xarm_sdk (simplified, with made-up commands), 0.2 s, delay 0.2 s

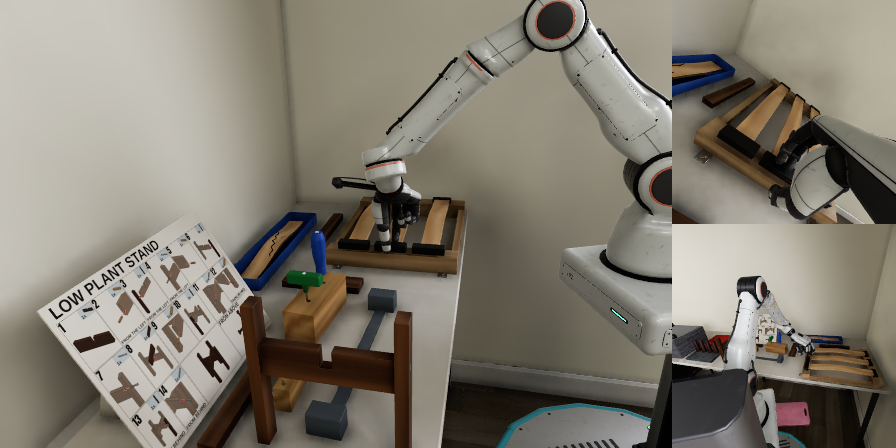R 502 -364 83, -3 -6 -100, -39 -92 7, 35, tips 21 38 176, 33 94 177, 9 93 177, -14 57 93, -31 55 85. Camera 761 832 614, -10 -93 -36, -99 12 -5
arm.set_servo_cartesian([501.7, -363.7, 83.0, 176.2, 0.0, -23.3])
arm.set_gripper_position(216)
arm.move_thumb(20.8, 37.9, 176.3)
arm.move_index(32.7, 94.3, 177.0)
arm.move_middle(8.9, 93.5, 176.7)
arm.move_ring(-13.8, 57.1, 93.3)
arm.move_little(-30.6, 55.4, 84.6)

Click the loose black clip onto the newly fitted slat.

arm.set_servo_cartesian([501.5, -360.1, 73.4, 177.9, 0.9, -22.8])
arm.set_gripper_position(342)
arm.move_thumb(20.9, 27.9, 176.3)
arm.move_index(34.9, 107.1, 178.5)
arm.move_middle(8.9, 108.5, 179.0)
arm.move_ring(-13.8, 57.5, 92.6)
arm.move_little(-30.4, 55.2, 84.8)
